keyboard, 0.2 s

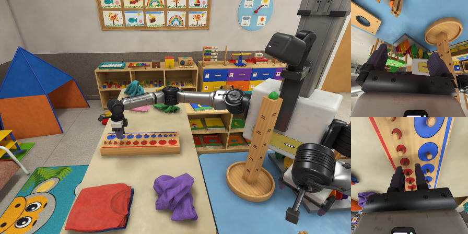R -312 643 888, 0 100 0, -3 0 100, 26. L 361 467 353, 32 91 24, -60 0 80, 94. Base. Camera 754, 0 51 86, 100 0 0

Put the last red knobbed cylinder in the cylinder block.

R> a1 r17 w35
